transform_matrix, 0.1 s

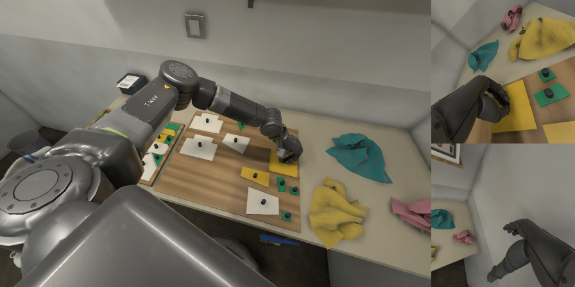R 350 -465 622, 0 0 -100, 87 -50 0, 96, tips 15 -12 123, 21 106 124, 4 106 125, -13 107 122, -28 104 102. L 508 3 28, -1 0 -100, -53 85 0, 6, tips 15 -35 124, 24 -55 125, 6 -56 125, -10 -40 63, -21 -39 57. Base. Head 33 52. Camera 56 39 600, 51 34 -79, 55 -84 0
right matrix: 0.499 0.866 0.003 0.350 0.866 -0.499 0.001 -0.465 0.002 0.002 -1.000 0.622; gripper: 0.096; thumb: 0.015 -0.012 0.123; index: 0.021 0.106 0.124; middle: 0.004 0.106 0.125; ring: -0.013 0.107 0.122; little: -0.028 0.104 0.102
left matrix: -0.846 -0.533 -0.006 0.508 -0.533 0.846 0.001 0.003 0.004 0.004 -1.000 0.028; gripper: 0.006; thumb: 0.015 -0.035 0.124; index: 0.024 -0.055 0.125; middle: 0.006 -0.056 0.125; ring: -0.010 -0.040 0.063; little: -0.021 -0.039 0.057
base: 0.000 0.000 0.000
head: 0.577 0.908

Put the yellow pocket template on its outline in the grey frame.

right matrix: 0.499 0.866 0.004 0.350 0.866 -0.499 0.000 -0.465 0.002 0.004 -1.000 0.622
left matrix: -0.842 -0.540 -0.007 0.507 -0.540 0.842 0.002 0.005 0.005 0.005 -1.000 0.041; gripper: 0.000; thumb: 0.016 -0.044 0.122; index: 0.023 -0.050 0.124; middle: 0.006 -0.052 0.123; ring: -0.010 -0.040 0.060; little: -0.021 -0.039 0.055
